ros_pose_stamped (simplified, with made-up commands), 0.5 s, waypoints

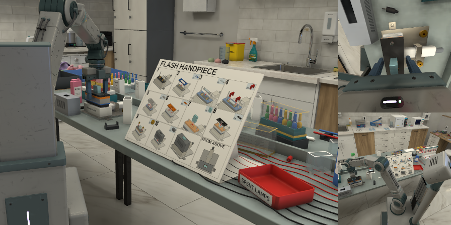R 525 -254 84, -1 1 -100, 35 -94 -1, 62. Base. Camera -893 -51 384, 91 -34 -25, -34 -94 2
pose: {position: {x: 0.5248, y: -0.2539, z: 0.0836}, orientation: {x: -0.984, y: -0.178, z: 0.004, w: 0.005}}
gripper: {position: 0.0624}
base: {forward: 0.0000, left: 0.0000, turn_left: 0.000}

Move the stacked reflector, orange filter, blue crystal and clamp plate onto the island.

pose: {position: {x: 0.5250, y: -0.2538, z: 0.0795}, orientation: {x: -0.984, y: -0.178, z: 0.003, w: 0.004}}
gripper: {position: 0.0364}
